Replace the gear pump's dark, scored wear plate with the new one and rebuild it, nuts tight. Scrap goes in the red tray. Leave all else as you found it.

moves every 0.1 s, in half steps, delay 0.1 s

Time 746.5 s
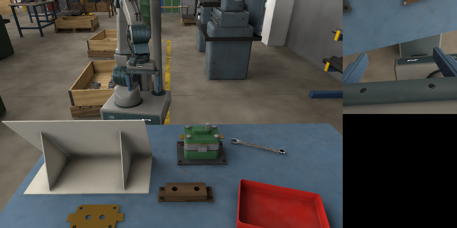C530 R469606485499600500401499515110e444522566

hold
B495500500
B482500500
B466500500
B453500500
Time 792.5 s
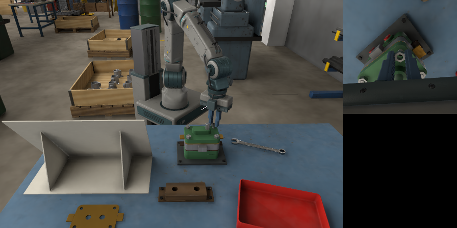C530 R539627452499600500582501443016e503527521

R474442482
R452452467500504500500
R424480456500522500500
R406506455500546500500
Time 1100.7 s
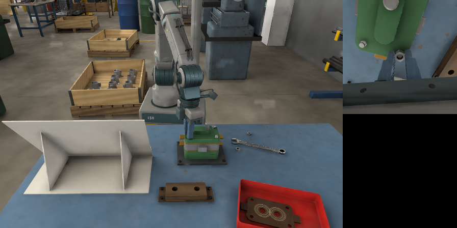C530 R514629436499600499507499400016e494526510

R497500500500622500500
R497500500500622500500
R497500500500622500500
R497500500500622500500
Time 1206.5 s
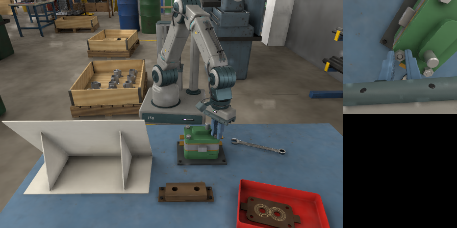C530 R540631436500600500455500589016e516530510

R497500497499622501500
R496500499499620501500
R496500499499620501500
R496500499500614500500
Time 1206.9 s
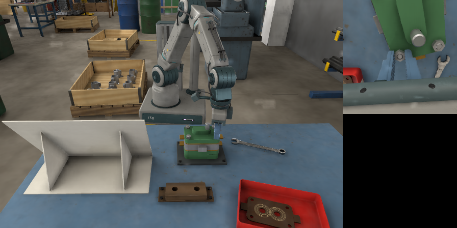C530 R540631436500600500539500592016e521531512

R496500499500574500500
hold
R496500499499504501500
hold
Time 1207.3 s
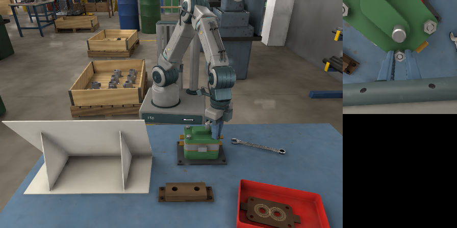C530 R540631436500600500567500574016e523532513

hold
R496500499499498501510
R496500499499498501508
hold
R501500501500500500500
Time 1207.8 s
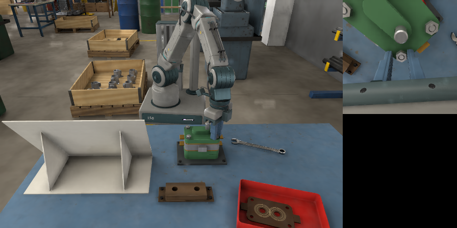C530 R539631436499600499567501575024e523531513

R501500501500492500500
R500500500501452501500
R500500500501406501500
R500500500500384500500
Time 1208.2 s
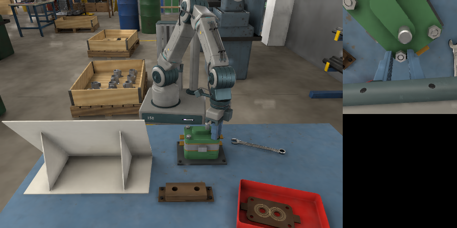C530 R539631436499600500539501592024e521531512

R500500500501380499500
R500500500500378500500
R499500499500378500500
R499498501500378500500
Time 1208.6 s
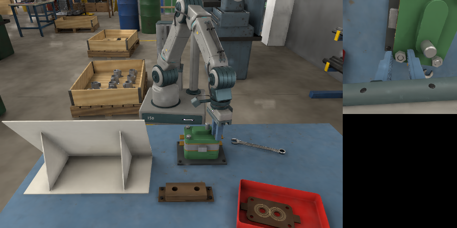C530 R539631436499600499454500589024e516530510

R500498500501380501500
R500500500501380501500
R500502500500380500500
R499500501501378499500
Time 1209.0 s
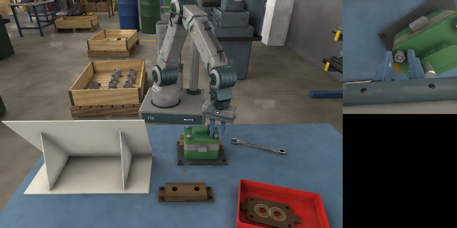C530 R539631436499600499403499523024e511530508

R499500501501378499500
R500500500500378500500
R500500500500380500500
R500500500500380500500
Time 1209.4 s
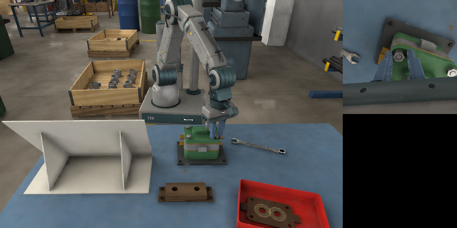C530 R539631436499600500420499440024e506530506

R500500500500380500500
R500500500500378500500e485500492
R500500500500378500500
R500500500500378500500
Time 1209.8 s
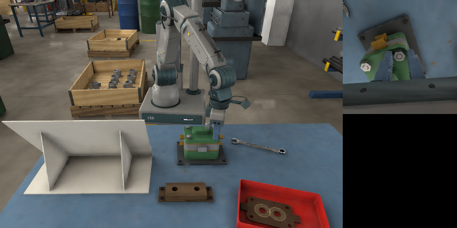C530 R539631436499600500495500400024e503530504

R499500501500380500500
R499498501500380500500
R500500500500380500500
R500500500500378500500
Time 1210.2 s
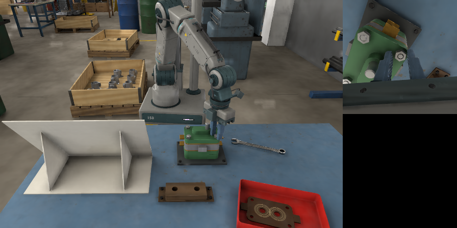C530 R539631436499600500580501440024e497531502

R500500500500386500476
R500500500500428500500
R500500500500472500500
hold
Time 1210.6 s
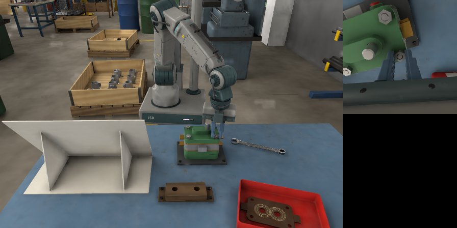C530 R540631436499600499598501480016e494532500

R499500501500508500500
R499500501500550500500
R499500501500596500500
R499500501500620500500
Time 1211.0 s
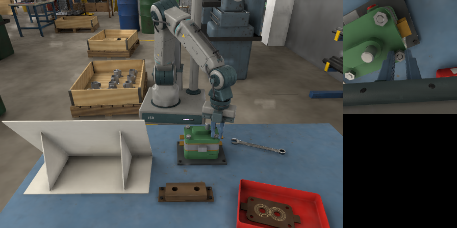C530 R539631436499600499580500440016e496532501

R497500500500626500500
R497500500500626500500
R497500500500626500500
R497500500500624500500
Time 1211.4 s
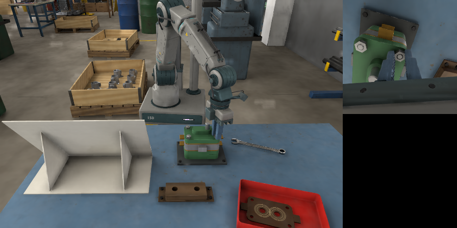C530 R539631436499600499503499400016e501530504

R497500500501624501500
R499500499501624501500
R499500499500624500500
R499500499499624501500
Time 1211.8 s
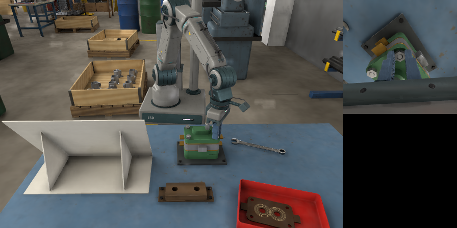C530 R539631436499600500432500427016e506530506

R499500499499624501500
R499500499500624500500
R499500499500624500500
R499500499499624501500
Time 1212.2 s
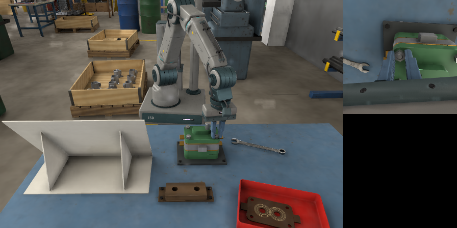C530 R540631436499600500400499507016e511530508

R497500497499624501500
R497500497500624500500
R497500497500624500500
R497500497499624501500
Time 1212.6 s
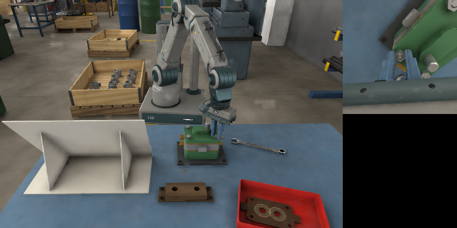C530 R540631436500600500453500588016e515530510

R497500497499624501500
R497500497499624501500
R497500497499624501500
R496500499499622501500
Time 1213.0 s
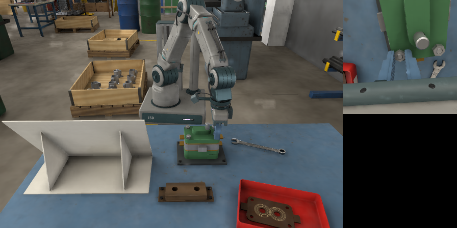C530 R540631436500600500528500596016e520531512

R496500499499614501500
R496500499499574501500
R497500497499532501500
hold
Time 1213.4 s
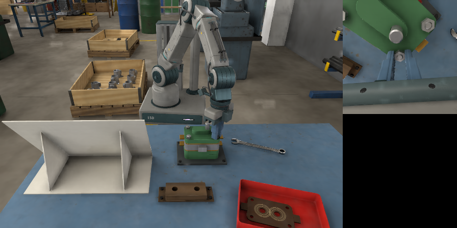C530 R540631436499600500574501568016e524531513

hold
R497500497500500500510
hold
hold
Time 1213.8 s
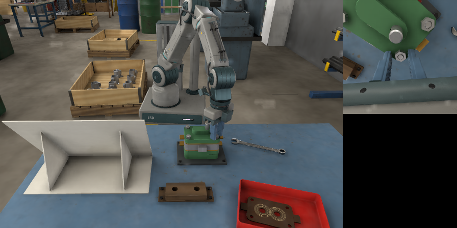C530 R539631436499600500574501567026e524532513

R501500501
hold
hold
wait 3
R501500501
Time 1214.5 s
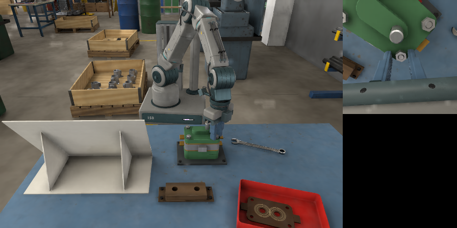C530 R539631436499600500574501567026e524532513

hold
hold
hold
R501480501
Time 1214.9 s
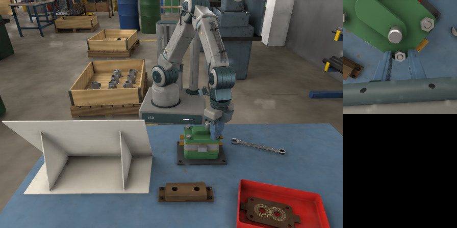C530 R540631436499600500574501567026e524532513

R509460505500498500500
R535460515500492500500
R565478526500484500519e518498522
R591498536500476500500
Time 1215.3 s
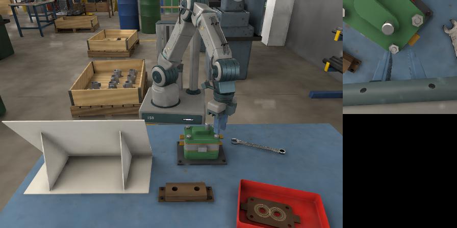C530 R546624439499600500570501571031e524530517

R601510540500472500500
R604522543500472500500
R604530543500472500500
R603532541500474500500
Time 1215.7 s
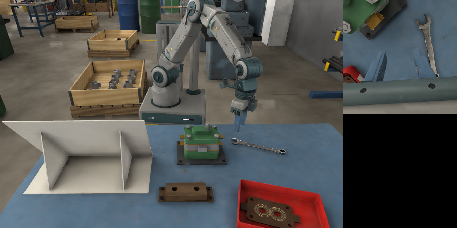C530 R568628447499600499555501584045e532533519

R597534539500474500500
R581530533500478500500
R559522527501484499500
R530510514501492499500
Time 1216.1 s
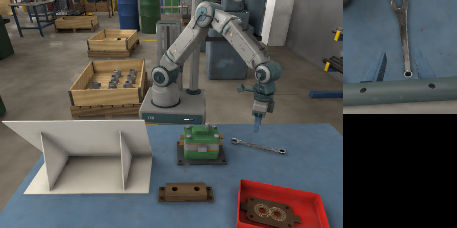C530 R586635454499600500540501592045e540537519

R510504504
hold
hold
hold
hold
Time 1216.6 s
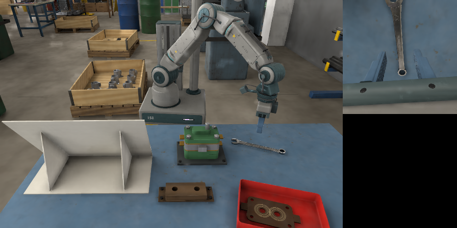C530 R587635454499600500540500592045e541538519

hold
R499498499
hold
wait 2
R500522500
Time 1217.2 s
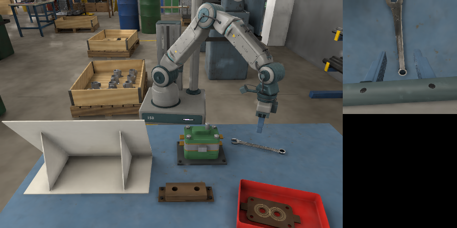C530 R586635454499600500540500592045e541538519

R501546499
R503562497
R503564497
R501564499
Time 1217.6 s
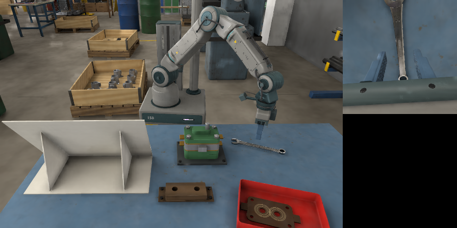C530 R587646454499600500540500592045e544542516

R499560499
R499546499
R497532500500500500485
R500520500
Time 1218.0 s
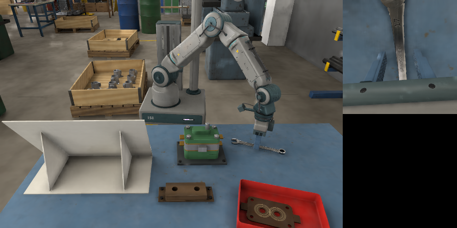C530 R587656453499600500540500592030e548546513

R500512500
R500506500
R500502500499500499470
hold
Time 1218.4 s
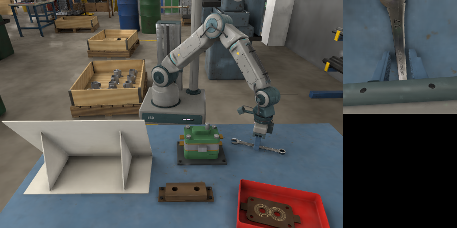C530 R587657453499600499540501592016e548546513

hold
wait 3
R499482501500496500500
R495458506500486500500
R478436515500454500500
